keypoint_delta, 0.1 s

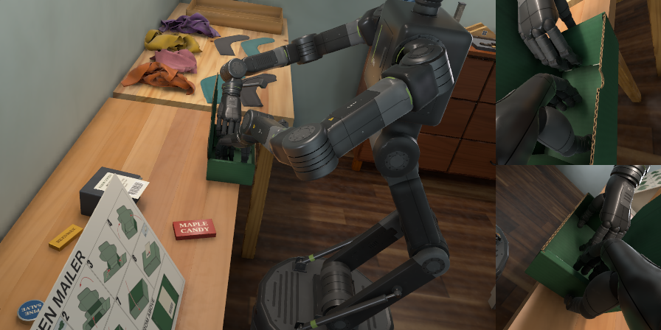R 48 745 1334, 1 100 -8, 5 -8 -100, 40, tips 15 20 124, 21 75 125, 4 76 124, -13 71 121, -27 74 109. L 65 763 1205, 0 100 -1, 51 -1 -86, 55, tips 15 -12 124, 21 -82 125, 4 -82 125, -13 -82 121, -27 -84 109. Base. Camera 1580, 7 53 84, 99 -13 0

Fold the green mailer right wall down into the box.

R499511489500493521499506535t500505500i500496500m500497501r500498500l500497500 L501509500505497491501501499t500500500i501500500m499498501l500500500 B500500500
